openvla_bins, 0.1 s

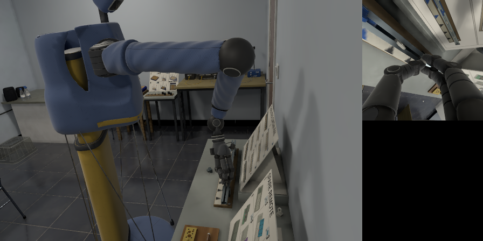R 202 272 1222, 16 99 -5, 37 -11 -92, 0, tips 0 -4 174, 15 7 177, -15 5 176. Base. Camera 798, -10 -92 -37

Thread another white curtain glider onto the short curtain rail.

128 128 128 128 128 128 0 128 128 128 128 130 128 128 130 128 128 128 128
